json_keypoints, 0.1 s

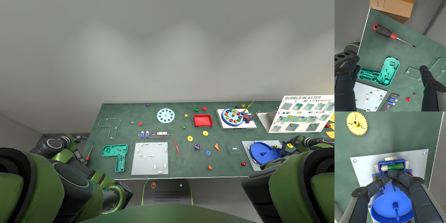R 323 -789 801, -9 3 -100, -100 -2 8, 0, tips 0 -10 145, 12 3 145, -12 9 147. L 298 480 914, 1 0 -100, 94 34 1, 126, tips 0 75 145, 12 -74 147, -12 -74 147. Base. Head 0 54. Camera 105 -2 1565, 58 0 -81, 0 -100 0
{"right": {"points": [333.5, -792.0, 920.9, 333.3, -788.4, 800.6, 313.4, -788.7, 802.3], "thumb": [0.0, -9.8, 145.5], "index": [11.5, 3.3, 145.2], "middle": [-11.5, 9.0, 146.9]}, "left": {"points": [296.7, 479.3, 1033.9, 366.4, 504.4, 914.5, 229.0, 454.8, 913.2], "thumb": [0.0, 75.2, 145.4], "index": [11.5, -74.1, 146.5], "middle": [-11.5, -74.1, 146.5]}, "base": [0.0, 0.0, 0.000], "head": [0.000, 0.950]}

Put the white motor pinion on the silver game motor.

{"right": {"thumb": [0.0, -10.8, 145.5], "index": [11.5, 3.4, 145.2], "middle": [-11.5, 10.0, 146.9]}, "left": {"points": [296.7, 479.2, 1033.9, 366.4, 504.3, 914.6, 229.0, 454.7, 913.3]}, "base": [0.1, 0.2, 0.000]}
